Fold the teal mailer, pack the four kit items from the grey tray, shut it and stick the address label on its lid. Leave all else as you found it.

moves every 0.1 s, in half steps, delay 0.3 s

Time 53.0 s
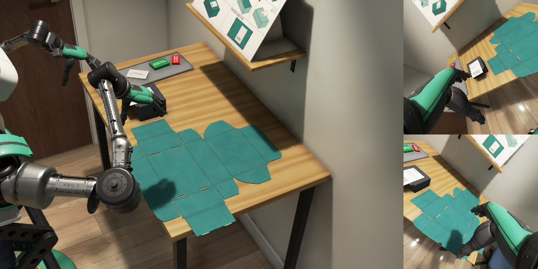C542 R458744543500600500584500555096t515488623i521606624m504606625r487607622l472604602e455726452 L400753604499600500416499445096t515512623i521394624m504394625r488393622l472396602e316749626

hold
B502498499
B508493496
B516487493
B523480490
B529474487
B533470485
B536468483
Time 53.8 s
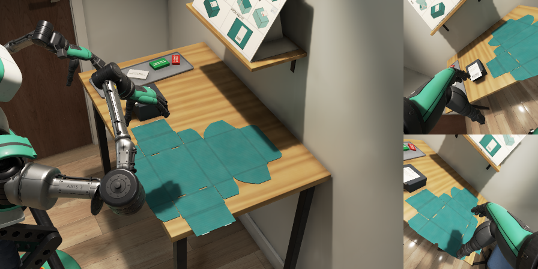C542 R466744540500600499585500553096t515488623i521606624m504606625r487607622l472604602e462726448 L410753602500600500415499447096t515512623i521394624m504394625r488393622l472396602e326749626

B537467483
B536468483
R500500500 L500500500 B533470485
B529474487
B524479489
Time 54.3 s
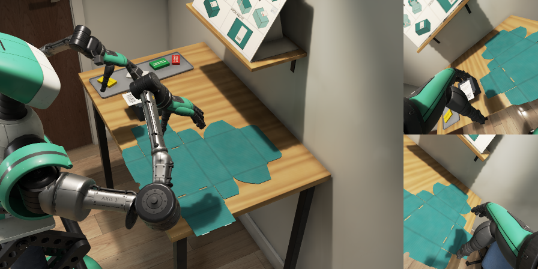C542 R494744528500600500588500548096t515488623i521606624m504606625r487607622l472604602e483726437 L441753594499600500412499452096t515512623i521394624m504394625r488393622l472396602e359749622

B517485492
B509492496
hold
hold
hold
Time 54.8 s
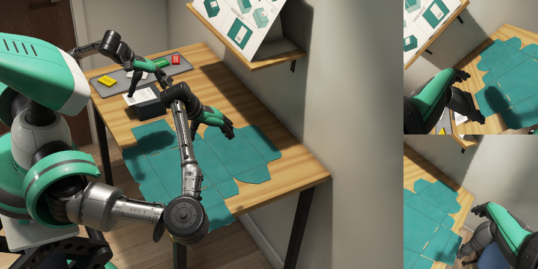C542 R510745521499600500589501545096t515488623i521606624m504606625r487607622l472604602e495726430 L459753588499600500411499455096t515512623i521394624m504394625r488393622l472396602e377749619

hold
hold
hold
hold
hold
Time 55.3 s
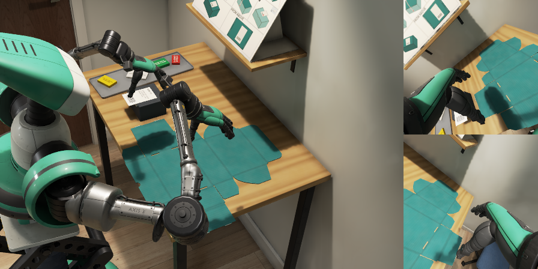C542 R509744521500600500589500545096t515488623i521606624m504606625r487607622l472604602e495726430 L459753588499600500411499455096t515512623i521394624m504394625r488393622l472396602e377749619

R498500501
R497508499498494501500
R492518497496486504500e499516494
R487528496493478508500e499530494
R480540496492470511500e497538495
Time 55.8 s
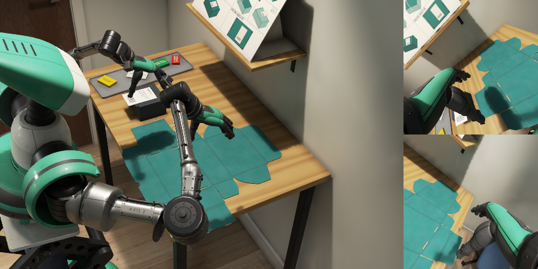C542 R508745521500600499589501546096t515488623i521606624m504606625r487607622l472604602e495726430 L459753588499600500411499455096t515512623i521394624m504394625r488393622l472396602e377749619

R475550495490460512500e495544489
R471556492490454512500e492550484
R467560488493448513500e487556484
R466562486496444513500e482560478
R464562482499440512500e477562476
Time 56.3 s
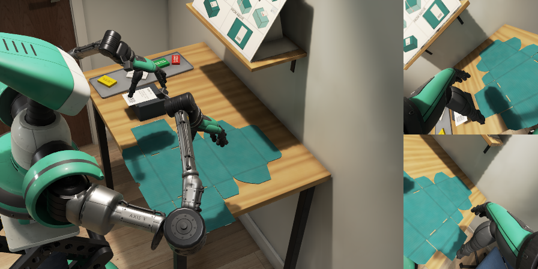C542 R503756519492599490570513571096t515488623i521606624m504606625r487607622l472604602e494736428 L459753588499600500411499455096t515512623i521394624m504394625r488393622l472396602e377749619

R463562480503440510500e472560471
R462560479506440508500e469558469
R462556479510442506500e463554467
R464554478513444504500e461550466
R467550479516448501500e460542464
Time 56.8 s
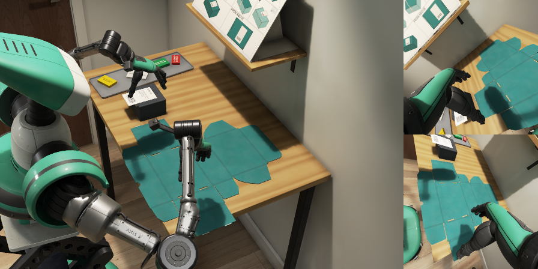C542 R493773514490598485521517596096t515488623i521606624m504606625r487607622l472604602e488752421 L459753588499600500411499455096t515512623i521394624m504394625r488393622l472396602e377749619

R471544479518454500500e461536466
R475536481519460497500e461528468
R476532483516466496500e464522473
R479526486514472497500e470516477
R485522488512478496500e475512481
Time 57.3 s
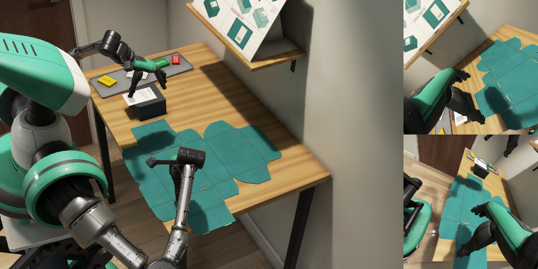C542 R484786509495600498473501596096t515488623i521606624m504606625r487607622l472604602e477763411 L459753588499600500411499455096t515512623i521394624m504394625r488393622l472396602e377749619

R488516490510484497500e481510485
R493508495508490498500e487506488
R496504497
hold
hold
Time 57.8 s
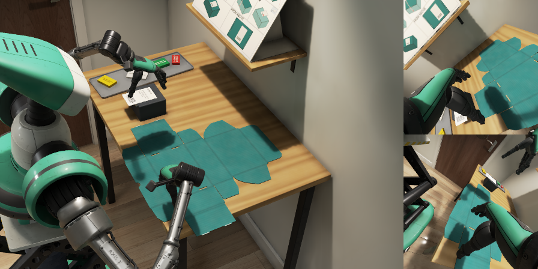C542 R481791507497600506459493591096t515488623i521606624m504606625r487607622l472604602e471766407 L459753588499600500411499455096t515512623i521394624m504394625r488393622l472396602e377749619

hold
L499502498501502502500
L496510497500508504500
L494520496500518509500
L491528496500528513500e488516495
L487536493499538516500e489526492
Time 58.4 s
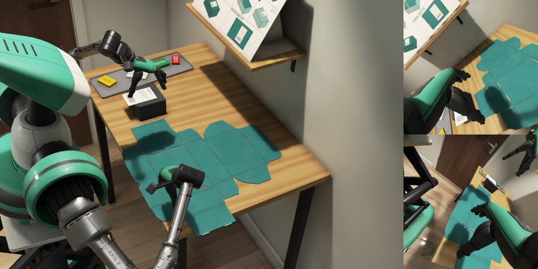C542 R481791507497600506458493591096t515488623i521606624m504606625r487607622l472604602e471766406 L458754588498600500410498457096t515512623i521394624m504394625r488393622l472396602e377749619

L484546490498546519500e482528491
L481552489496554518500e478528491
L478552488494560514500e472528489
L476556488492564511500e469530487
L474554488490566507500e468528485
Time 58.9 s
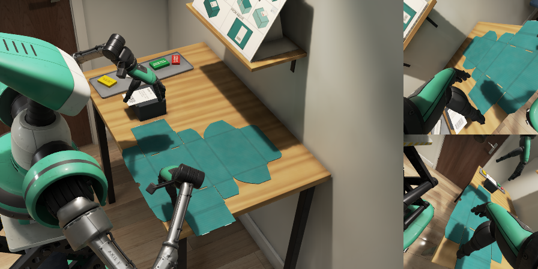C542 R481791507497600506458493591096t515488623i521606624m504606625r487607622l472604602e471766406 L454764586483599502402484493096t515512623i521394624m504394625r488393622l472396602e373755617

L474552488489566501500e465526484
L477550489487564496500e462524483
L478548491487560491500e462520483
L480544492487554487500
L483538493487548484500
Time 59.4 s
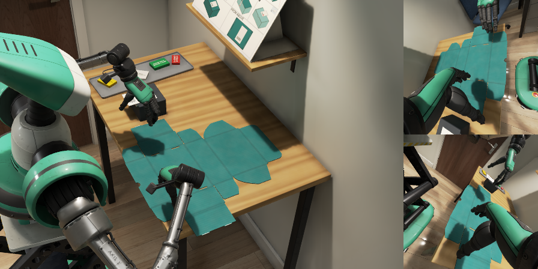C542 R481791507497600506458493591096t515488623i521606624m504606625r487607622l472604602e471766406 L448779583482598504416482551096t515512623i521394624m504394625r488393622l472396602e364762613

L487532496488540481500e469510487
L487526496489534483500e471506488
L489520496493526486500e478504491
L493514499494518487500e483502493
L496510500496510491500e488502495
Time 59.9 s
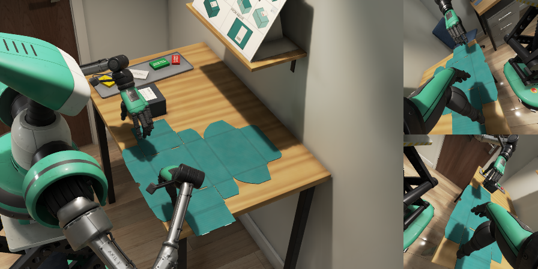C542 R481791507497600506458493591096t515488623i521606624m504606625r487607622l472604602e471766406 L444788581497600497443501582096t515512623i521394624m504394625r488393622l472396602e355765609

L498504501498506496500
hold
hold
hold
Li499500500m500507500r500502500
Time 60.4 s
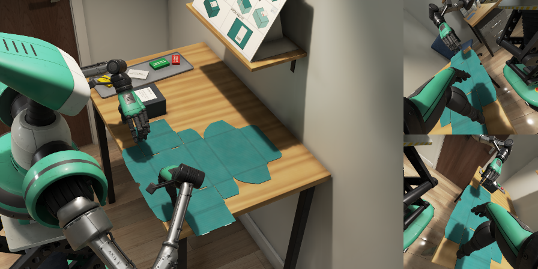C542 R481791507497600506458493591096t515488623i521606624m504606625r487607622l472604602e471766406 L443791580503600494452507587096t515512623i521394624m504394625r488393622l472396602e353766608

Li497500500m500533494r500520501l501508504
Li495500500m501555473r501552487l503537506
Li495500500m502550457r502562457l507561486
Lm502527461r502541447l506553460
Ll505526456
L499500498m500503492r501501488
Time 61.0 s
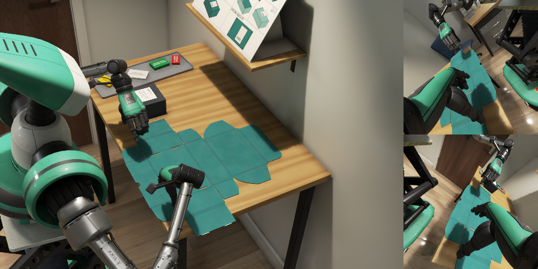C542 R481791507497600506458493591096t515488623i521606624m504606625r487607622l472604602e471766406 L443791580503600494452507587075t515512623i516395624m505449599r488447606l474436607e353766608

Lm500501495r500500498
Lm500500496r500500498
Rm500499500 Lr500499497l500500498
Ri498500500m500488501r500494501l500499500 Lr500500498
Ri496500500m500457488r500467498l502482507 Lr500500498l500500498
